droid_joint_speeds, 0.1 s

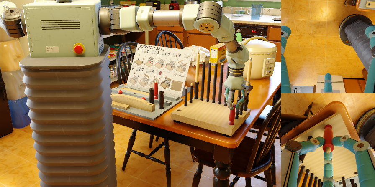R joints 73 117 -119 84 -89 55 39, 41 -716 147, 0 0 -100, 9 100 0, 17, tips 0 -17 145, 15 9 145, -14 8 145. L joints 114 42 -97 91 -114 122 -84, 511 255 464, 0 0 -100, 0 -100 0, 142, tips 0 82 147, 71 -41 147, -71 -41 147. Torso joints 470. Base. Camera -1241 -329 712, 93 2 -36, 2 -100 -2

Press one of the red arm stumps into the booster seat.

[-0.06, 0.05, 0.10, 0.03, -0.01, 0.06, -0.03, 0.85, 0.000, -0.011, 0.002, 0.017, 0.011, 0.002, -0.017, 0.011, 0.003, 0.00, 0.01, 0.00, 0.00, 0.00, 0.00, 0.00, 0.00, 0.000, 0.000, 0.000, 0.000, 0.000, 0.000, 0.000, 0.000, 0.000, 0.001, 0.000, 0.000, 0.00]
